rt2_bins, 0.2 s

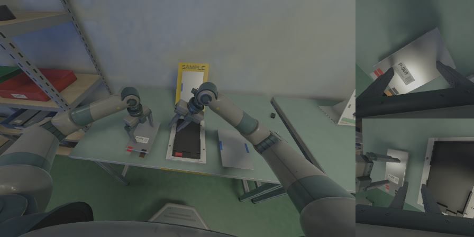R 518 75 130, 0 50 -87, 0 -87 -50, 39. L 519 260 49, 0 0 -100, 89 -45 0, 128. Base. Camera 135 11 623, 67 8 -74, 12 -99 0

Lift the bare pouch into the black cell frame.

0 128 128 128 128 128 128 176 128 128 138 128 128 128 0 128 128 128
